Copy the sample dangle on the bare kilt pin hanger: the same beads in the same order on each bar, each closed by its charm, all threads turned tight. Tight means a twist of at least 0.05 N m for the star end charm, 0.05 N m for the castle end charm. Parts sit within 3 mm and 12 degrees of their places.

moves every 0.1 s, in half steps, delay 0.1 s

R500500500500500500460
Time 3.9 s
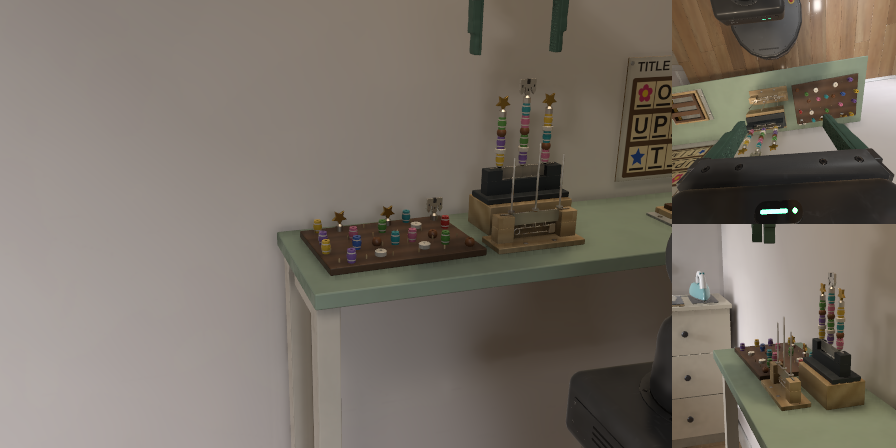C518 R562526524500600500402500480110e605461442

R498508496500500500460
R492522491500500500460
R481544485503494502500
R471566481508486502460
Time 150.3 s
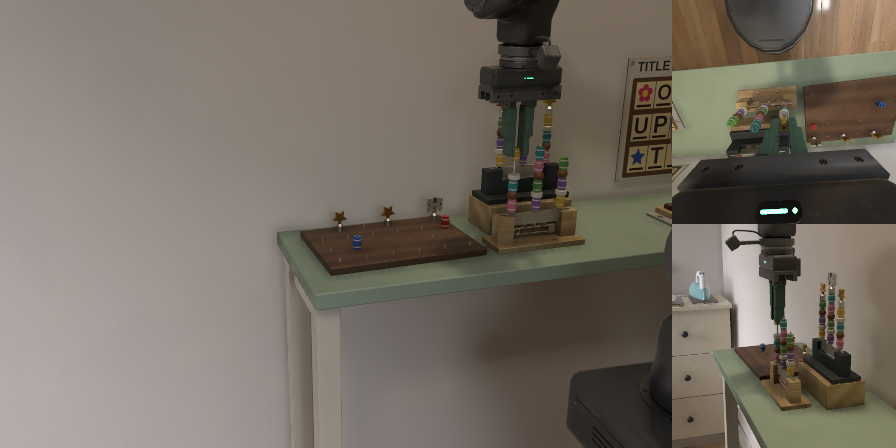C518 R566565531500600500404500473012e597463455

R503514499
R503506499
hold
hold
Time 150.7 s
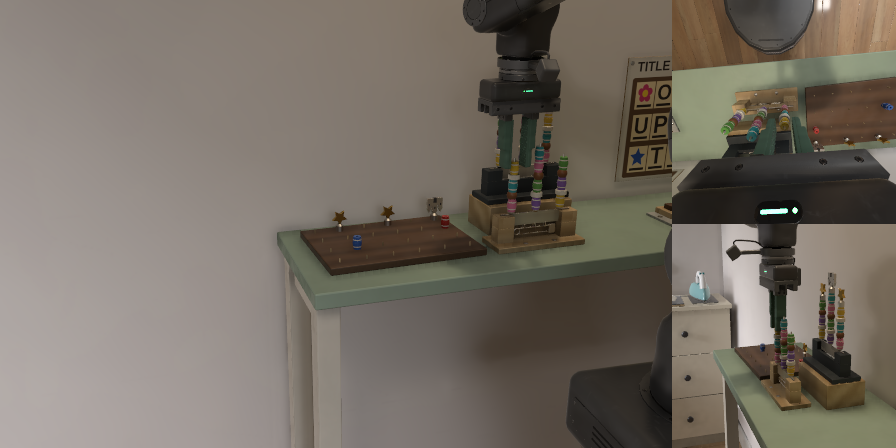C518 R567569531500600500404500473022e596463457

hold
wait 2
R501482498
R497466501
R480452507
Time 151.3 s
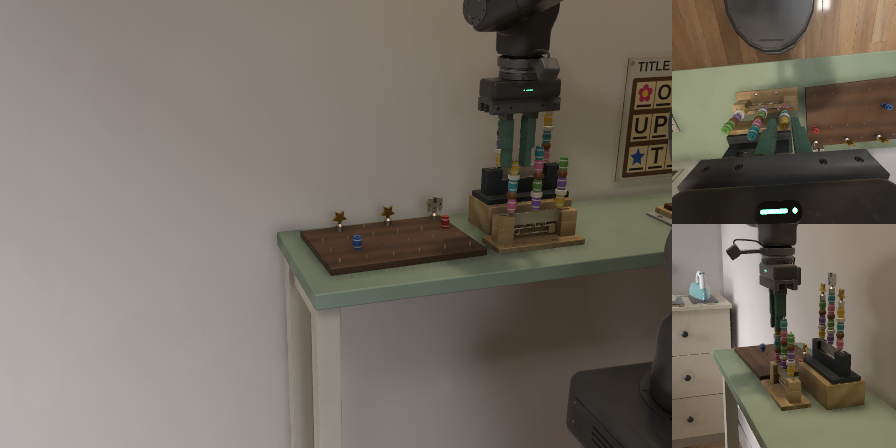C518 R566567531500600500404500473020e596463456

R460452514
R439480523502498501500
R426516529503498502500
R422538532504498500500
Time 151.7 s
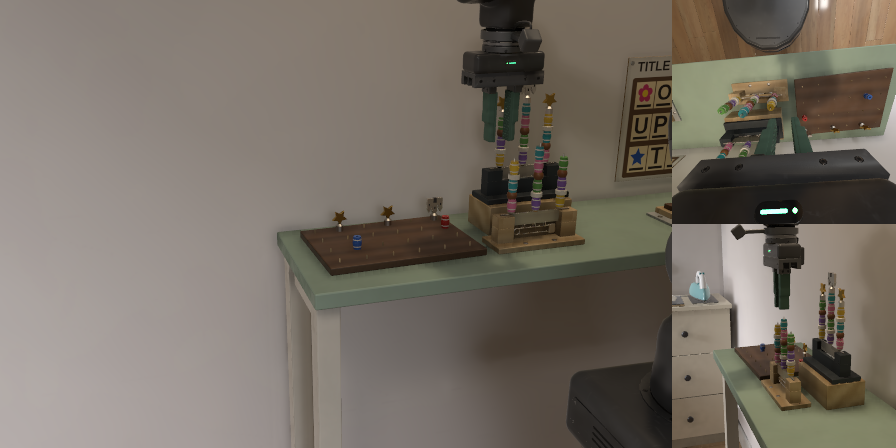C518 R556560535500600501404500472020e591464460

R423544530506498501513
R426548529
R429550528503500502500
R431554528505498503500
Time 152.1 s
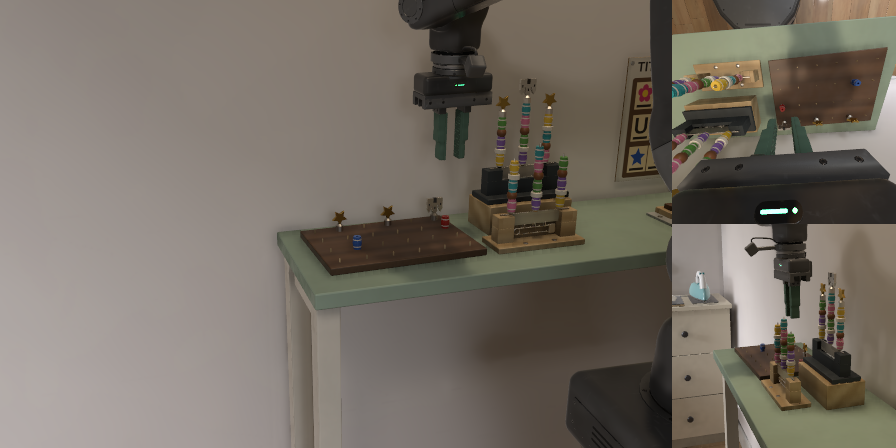C518 R541569541500600503404501472020e582468467

R432554526505498503500
R438554524505498503500
R444552521
R463540513503500502500
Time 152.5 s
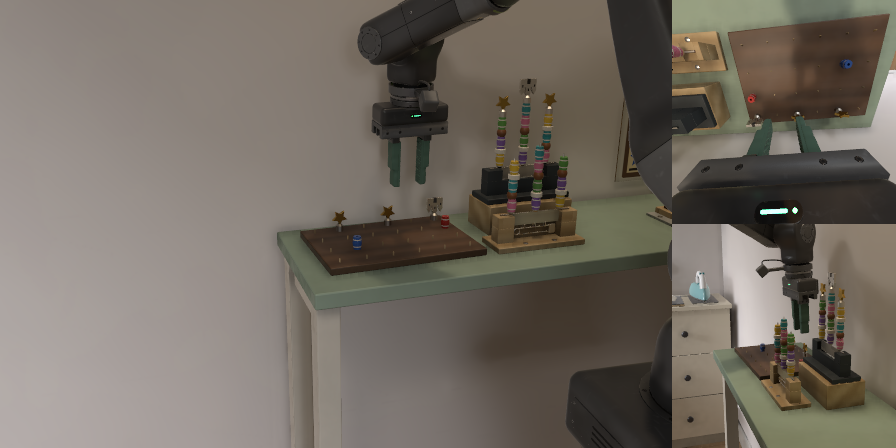C518 R526581547499600507404501470033e570475477

R480526507503500502500
R495510501
R500502500
R503498499
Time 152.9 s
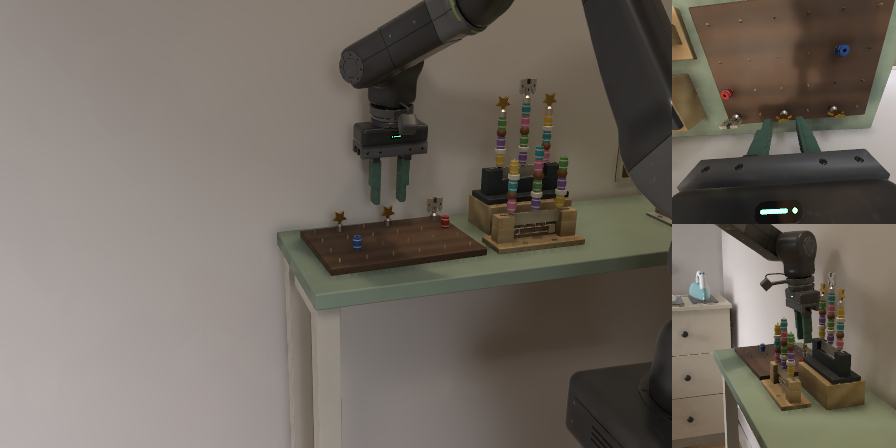C518 R520588549498600508405501470033e564479480

hold
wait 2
R504496498
hold
hold
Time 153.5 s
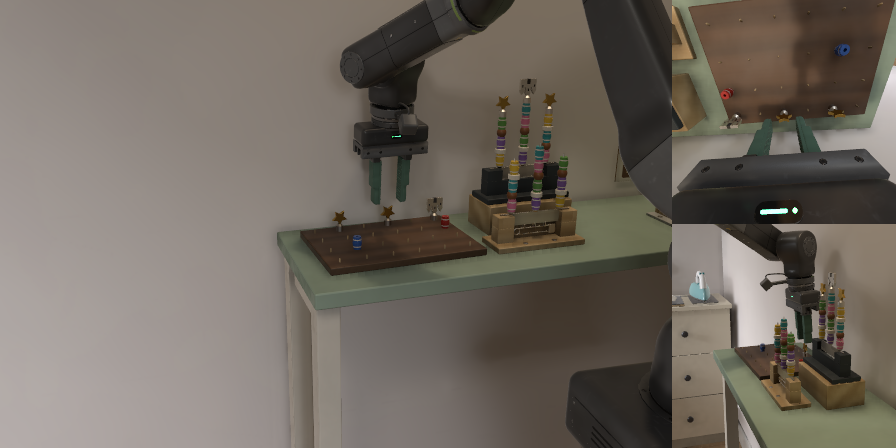C518 R520588549498600508405500470033e564478480

hold
R503508499
R502518501
R502528501
R503532499
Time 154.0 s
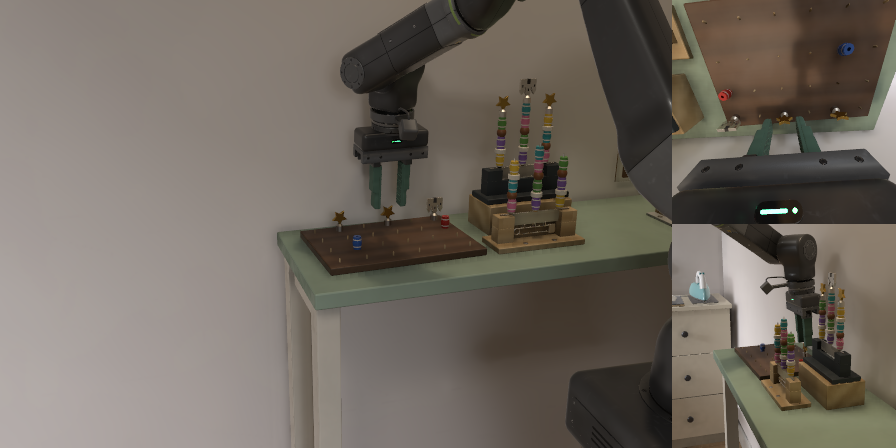C518 R520590549498600508405500470033e564479481

R504522498
R501508498
hold
hold
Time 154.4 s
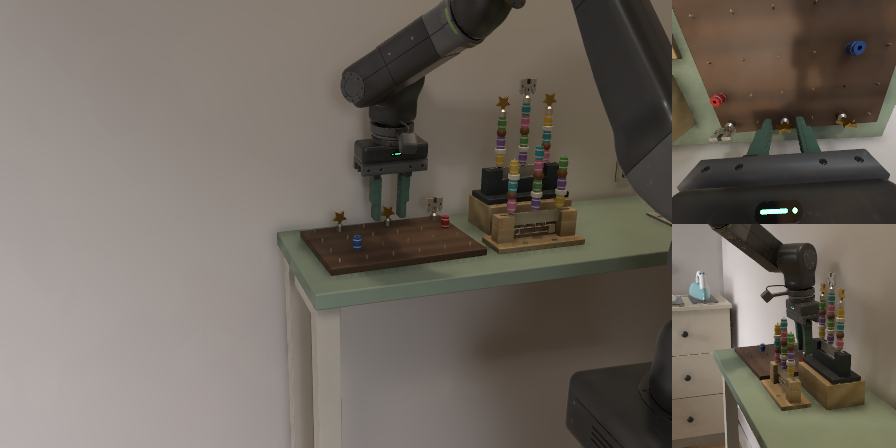C518 R520595549498600508405500470033e562481483

R503498499502498501482
hold
R501498498500500500500
hold
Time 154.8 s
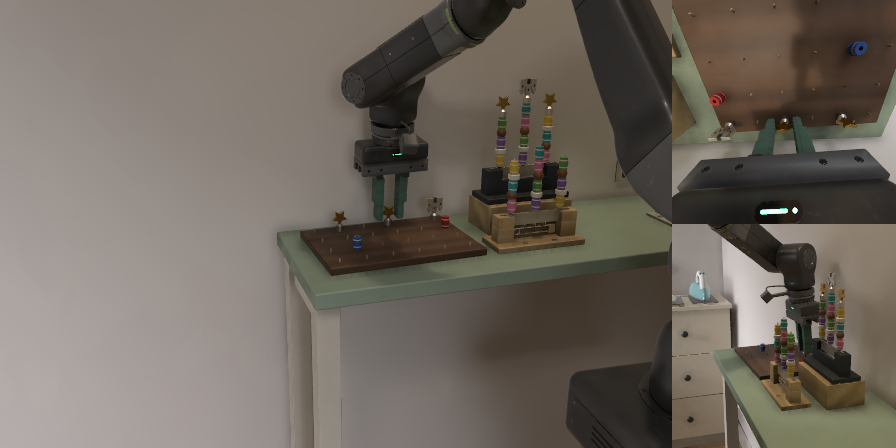C518 R520595549498600509405500469024e562481483

hold
hold
R504488498
R504472498500498500500
R508444498500490500500
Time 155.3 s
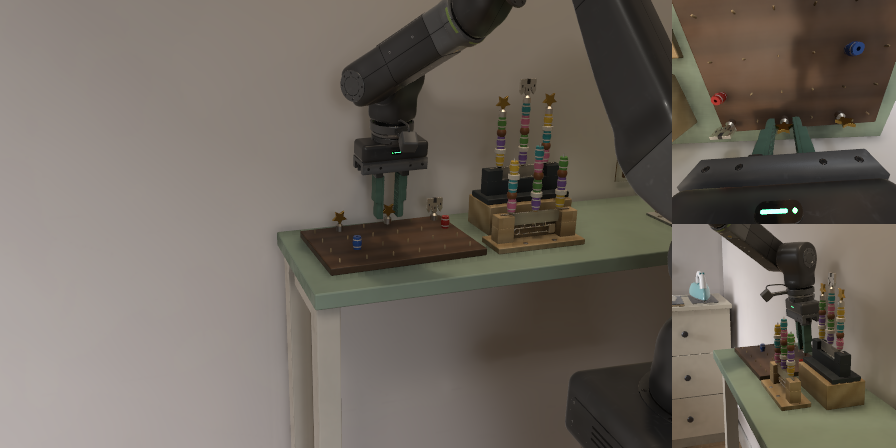C518 R520593549498600509405501469024e562481482

R515422497500478500500
R529410494499464502500
R540406491500454500500
R553408489500450500500
